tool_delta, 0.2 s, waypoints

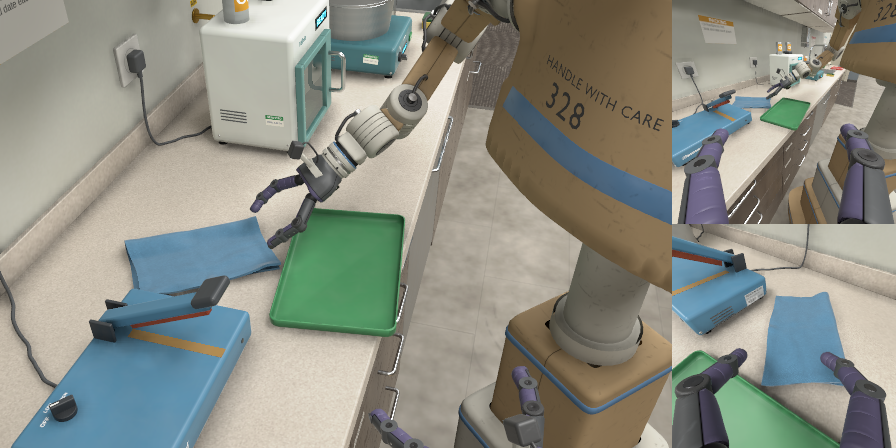R -121 682 889, -76 58 -29, -36 0 93, 86, tips 0 -51 146, 0 51 146. L 111 524 402, -27 20 94, 96 -7 29, 126, tips 0 75 146, 0 -74 147. Camera 765, 0 61 79, 100 0 0

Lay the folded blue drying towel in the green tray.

R489499514499499501476t500512500i500487500 L500500500500500500500
